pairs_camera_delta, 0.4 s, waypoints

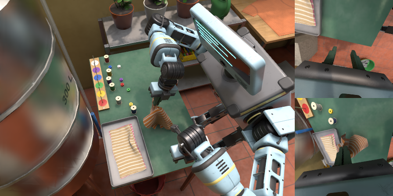R 40 21 945, -27 61 75, 92 -7 39, 2. L 144 251 849, 0 57 82, 96 -22 16, 45. Base. Camera 983, 0 -57 -82

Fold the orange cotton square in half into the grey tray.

R: position x=+6 y=-8 z=+35 rotation rx=+0.8 ry=+1.2 rz=-0.8 grip=+2 | L: position x=+0 y=+0 z=+0 | base forward=+0 left=+0 turn_left=+0.0
